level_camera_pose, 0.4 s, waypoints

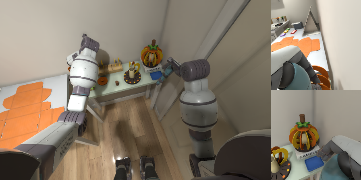R 164 546 433, -47 88 9, 41 12 91, 119, tips 21 -14 152, 30 130 154, 6 130 155. L -428 624 585, -23 93 29, 87 6 49, 0, tips 22 -50 152, 26 -67 154, 9 -54 86. Base. Camera 757, 0 86 51, 100 0 0
R541637358453588509541512591119t500500500i500500500m500500500 L393656396477593529587506549000t500500500i500500500m500500500 B500500500

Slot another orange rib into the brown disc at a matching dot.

L393648396477593528587507549001t502485495i502515494m500500494 B501501501
